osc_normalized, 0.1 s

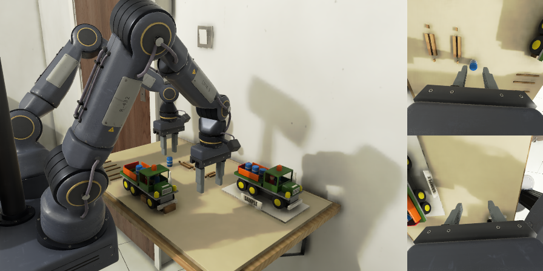R 403 -259 110, 0 1 -100, -100 0 0, 60. L 513 79 79, -1 0 -100, -100 0 1, 36. Base. Camera -162 -840 531, 64 69 -33, 74 -67 2

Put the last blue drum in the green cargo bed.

[0.000, 0.000, 0.000, 0.000, 0.000, 0.000, -0.10, 0.001, 0.001, -0.006, 0.000, 0.000, 0.000, 0.34, 0.000, 0.000, 0.000]
